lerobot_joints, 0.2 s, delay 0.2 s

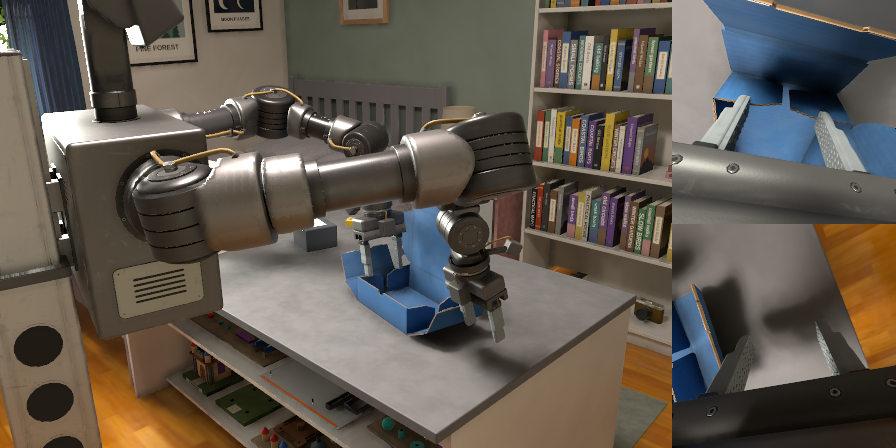R joints 100 28 -117 98 -61 -9 -21, 594 -224 678, 28 0 -96, -1 -100 0, 65. L joints 95 14 -109 77 -65 13 65, 595 107 681, 1 -16 -99, 100 -1 1, 69. Torso joints 512. Base. Camera -112 -973 1209, 45 83 -31, 87 -49 -3
{"right_j1.pos": 99.9, "right_j2.pos": 27.7, "right_j3.pos": -117.5, "right_j4.pos": 97.8, "right_j5.pos": -60.6, "right_j6.pos": -9.4, "right_j7.pos": -20.7, "right_grip.pos": 59, "left_j1.pos": 95.3, "left_j2.pos": 14.4, "left_j3.pos": -109.5, "left_j4.pos": 77.4, "left_j5.pos": -64.7, "left_j6.pos": 12.5, "left_j7.pos": 64.5, "left_grip.pos": 63, "t1.pos": 511.8, "forward.pos": 0.0, "left.pos": 0.0, "turn_left.pos": 0.0}

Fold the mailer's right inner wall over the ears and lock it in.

{"right_j1.pos": 103.3, "right_j2.pos": 22.8, "right_j3.pos": -116.2, "right_j4.pos": 97.3, "right_j5.pos": -63.4, "right_j6.pos": -5.8, "right_j7.pos": -15.8, "right_grip.pos": 59, "left_j1.pos": 94.0, "left_j2.pos": 13.6, "left_j3.pos": -110.3, "left_j4.pos": 75.3, "left_j5.pos": -64.2, "left_j6.pos": 13.1, "left_j7.pos": 63.4, "left_grip.pos": 64, "t1.pos": 510.4, "forward.pos": 0.0, "left.pos": 0.0, "turn_left.pos": 0.0}
